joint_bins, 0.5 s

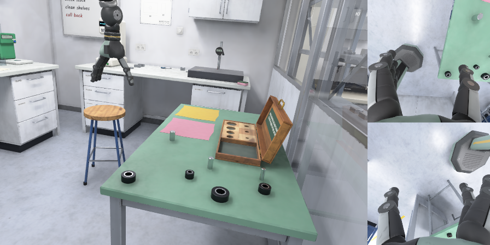R joints 36 124 -95 112 -33 11 -22, 101 -638 218, -1 4 -100, -22 98 4, 126, tips 0 -76 145, 23 102 129, 0 74 147, -23 102 129. L joints 113 21 -135 93 -53 20 -58, 570 168 281, 0 0 -100, 79 -61 0, 126, tips 0 76 145, 23 -74 147, 0 -74 147, -23 -74 147. Torso joints 930. Base. Camera 386 -812 465, 44 84 -33, 90 -44 8

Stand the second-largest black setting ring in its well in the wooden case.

128 128 127 127 128 128 128 255 128 128 128 128 128 128 128 128 128 128 128 128 128 128 128 129 128 128 129 255 128 128 128 128 128 128 128 128 128 128 128 128 128 169 170 122
